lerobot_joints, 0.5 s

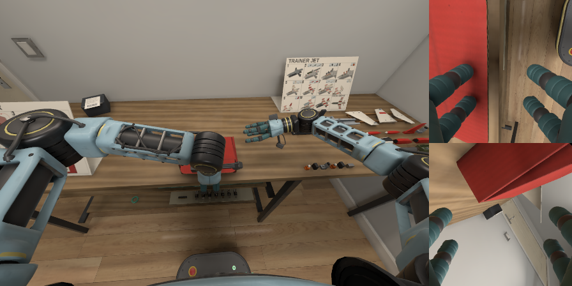R joints 67 56 -80 75 151 -60 -149, 559 -180 939, 15 91 -38, -80 33 50, 92, tips 19 -54 131, 19 54 131, -19 54 131, -19 -54 131. L joints 93 19 -96 120 74 -88 102, 374 -5 923, 28 0 -96, -96 1 -28, 50, tips 19 33 131, 19 -34 131, -19 -33 131, -19 32 132. Torso joints 667. Base. Head -4 48. Camera 132 -7 1365, 66 -4 -75, -7 -100 0
{"right_j1.pos": 67.1, "right_j2.pos": 56.1, "right_j3.pos": -79.8, "right_j4.pos": 74.7, "right_j5.pos": 151.3, "right_j6.pos": -60.0, "right_j7.pos": -149.3, "right_grip.pos": 82, "right_thumb_x.pos": 18.5, "right_thumb_y.pos": -53.9, "right_thumb_z.pos": 131.1, "right_index_x.pos": 18.6, "right_index_y.pos": 54.1, "right_index_z.pos": 131.2, "right_middle_x.pos": -18.6, "right_middle_y.pos": 53.8, "right_middle_z.pos": 131.0, "right_ring_x.pos": -18.6, "right_ring_y.pos": -53.9, "right_ring_z.pos": 131.1, "left_j1.pos": 92.6, "left_j2.pos": 18.8, "left_j3.pos": -95.7, "left_j4.pos": 119.8, "left_j5.pos": 73.7, "left_j6.pos": -87.9, "left_j7.pos": 101.5, "left_grip.pos": 45, "left_thumb_x.pos": 18.7, "left_thumb_y.pos": 32.6, "left_thumb_z.pos": 131.4, "left_index_x.pos": 18.6, "left_index_y.pos": -33.6, "left_index_z.pos": 130.9, "left_middle_x.pos": -18.6, "left_middle_y.pos": -33.5, "left_middle_z.pos": 131.1, "left_ring_x.pos": -18.6, "left_ring_y.pos": 32.4, "left_ring_z.pos": 131.5, "t1.pos": 667.2, "forward.pos": 0.0, "left.pos": 0.0, "turn_left.pos": 0.0, "pan.pos": -3.8, "tilt.pos": 48.1}

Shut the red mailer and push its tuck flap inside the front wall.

{"right_j1.pos": 63.5, "right_j2.pos": 41.3, "right_j3.pos": -71.9, "right_j4.pos": 52.1, "right_j5.pos": 151.4, "right_j6.pos": -77.7, "right_j7.pos": -159.1, "right_grip.pos": 82, "right_thumb_x.pos": 18.5, "right_thumb_y.pos": -53.9, "right_thumb_z.pos": 131.1, "right_index_x.pos": 18.6, "right_index_y.pos": 54.0, "right_index_z.pos": 130.6, "right_middle_x.pos": -18.6, "right_middle_y.pos": 54.0, "right_middle_z.pos": 131.0, "right_ring_x.pos": -18.6, "right_ring_y.pos": -54.0, "right_ring_z.pos": 131.1, "left_j1.pos": 91.4, "left_j2.pos": 18.8, "left_j3.pos": -97.6, "left_j4.pos": 120.9, "left_j5.pos": 70.7, "left_j6.pos": -86.8, "left_j7.pos": 103.3, "left_grip.pos": 43, "left_thumb_x.pos": 18.7, "left_thumb_y.pos": 32.7, "left_thumb_z.pos": 131.3, "left_index_x.pos": 18.6, "left_index_y.pos": -31.6, "left_index_z.pos": 130.9, "left_middle_x.pos": -18.6, "left_middle_y.pos": -31.4, "left_middle_z.pos": 131.1, "left_ring_x.pos": -18.6, "left_ring_y.pos": 32.7, "left_ring_z.pos": 131.6, "t1.pos": 667.1, "forward.pos": -0.2, "left.pos": 0.1, "turn_left.pos": 0.0, "pan.pos": -3.9, "tilt.pos": 48.1}
